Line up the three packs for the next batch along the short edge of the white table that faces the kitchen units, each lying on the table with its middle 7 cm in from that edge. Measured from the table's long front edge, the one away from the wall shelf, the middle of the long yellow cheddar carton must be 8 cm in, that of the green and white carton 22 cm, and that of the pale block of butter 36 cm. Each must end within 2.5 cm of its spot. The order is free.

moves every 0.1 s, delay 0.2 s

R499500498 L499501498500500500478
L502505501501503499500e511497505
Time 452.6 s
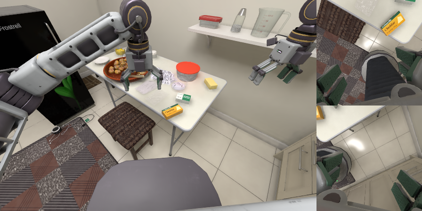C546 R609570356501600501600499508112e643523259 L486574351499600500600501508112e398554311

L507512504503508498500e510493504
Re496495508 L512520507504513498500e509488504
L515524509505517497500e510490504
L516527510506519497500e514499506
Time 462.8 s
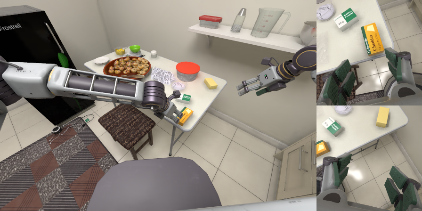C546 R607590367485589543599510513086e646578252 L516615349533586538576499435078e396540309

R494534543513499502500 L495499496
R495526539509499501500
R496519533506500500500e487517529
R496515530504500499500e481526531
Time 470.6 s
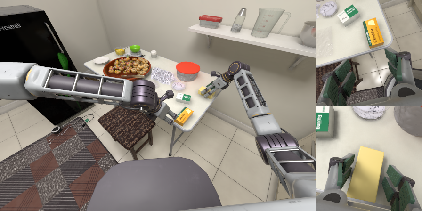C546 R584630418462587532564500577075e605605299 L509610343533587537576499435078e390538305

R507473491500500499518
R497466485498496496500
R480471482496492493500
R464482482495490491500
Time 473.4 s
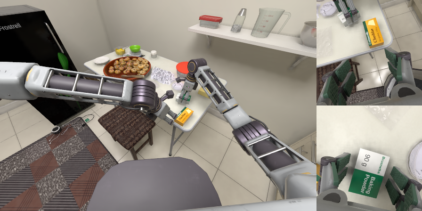C546 R541633404483598506535501594084e588603309 L509610343533587538576499435077e391538305

hold
hold
R499500499500500500491
hold
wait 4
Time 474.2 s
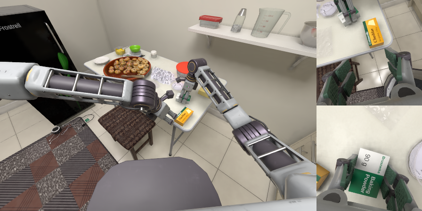C546 R541633404483598506535501594060e588603309 L509610344533587538576499435077e390538305

hold
hold
R501487497500502499500
R505476495500506499500
R517472488501511500500
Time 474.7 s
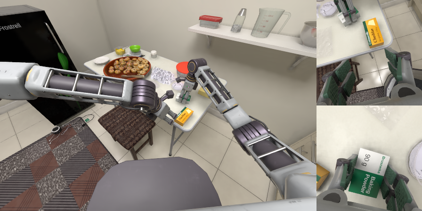C546 R541633404483598506535501594060e588603309 L509610344533587537576499435077e390538305

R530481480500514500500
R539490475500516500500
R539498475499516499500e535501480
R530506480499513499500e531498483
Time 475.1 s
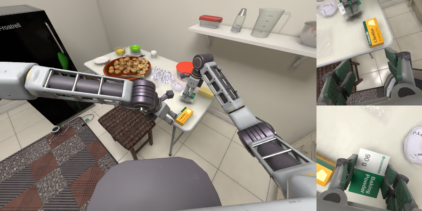C546 R548623399484598509547499588060e594604306 L509610343533587537576499435078e391538305

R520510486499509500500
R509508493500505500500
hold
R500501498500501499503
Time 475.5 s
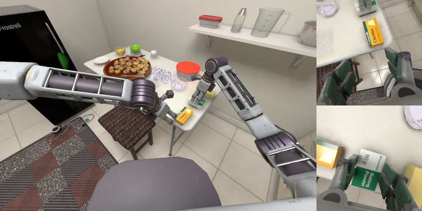C546 R560624391486598511563500578052e606605298 L509610344533587537576499435078e390538305

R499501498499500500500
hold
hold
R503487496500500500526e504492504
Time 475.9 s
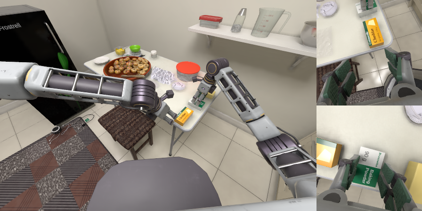C546 R561625391487598511565500576054e607605297 L509610344533587537576499435077e390538305

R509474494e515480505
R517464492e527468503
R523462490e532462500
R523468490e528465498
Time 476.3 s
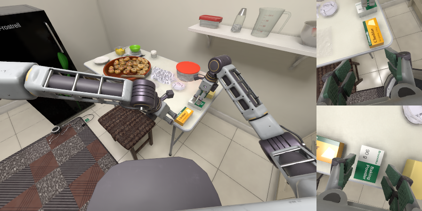C546 R563621390487598511564500577078e610602297 L509610344533587537576499435077e390538305

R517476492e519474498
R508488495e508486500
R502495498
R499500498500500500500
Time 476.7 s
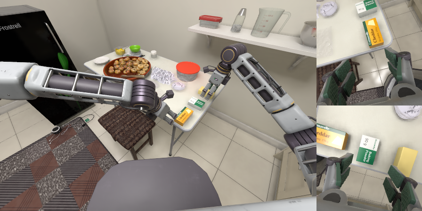C546 R571608386487599511564500577080e622589296 L509610344533587538576499435078e390538305

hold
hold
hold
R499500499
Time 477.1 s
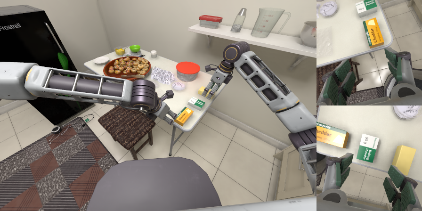C546 R572607386487599511564500577080e623587295 L509610344533587537576499435077e390538305

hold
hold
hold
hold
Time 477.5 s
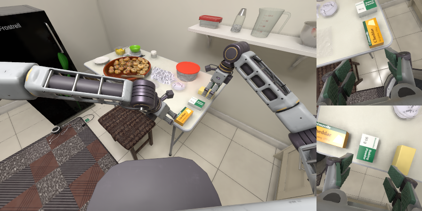C546 R572607386487598511564500577080e623587295 L509610344533587537576499435077e390538305

hold
hold
hold
hold
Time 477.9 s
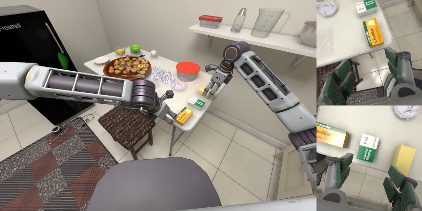C546 R572607386487598511564500577080e623587295 L509610344533587537576499435077e390538305

done
